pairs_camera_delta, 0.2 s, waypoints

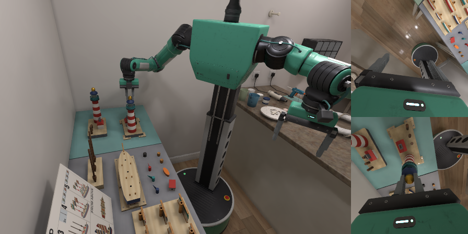R -286 -120 1180, -7 86 50, 98 -3 20, 23. L 369 82 572, -7 86 50, -82 -34 46, 110. Base. Camera 782, 7 -86 -50

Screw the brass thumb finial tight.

R: position x=+0 y=-2 z=-1 rotation rx=+0.3 ry=-3.0 rz=-1.7 grip=+11 | L: position x=+0 y=+0 z=+0 | base forward=+0 left=+0 turn_left=+0.0
